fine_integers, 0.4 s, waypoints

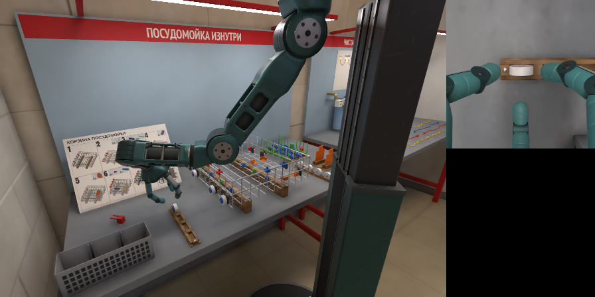R 484 24 88, -25 -24 -94, -28 94 -17, 48, tips 0 -32 153, 28 16 152, -28 16 153. Base. Camera 111 631 505, 25 -91 -34, -97 -25 -4
48390,2426,8752,3698,-28199,3072,4809,0,-3224,15263,2800,1617,15248,-2811,1623,15292,0,0,0

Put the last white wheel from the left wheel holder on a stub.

48448,2434,7152,3698,-28195,3067,4794,0,-3270,15266,2810,1580,15253,-2775,1660,15296,16,0,3
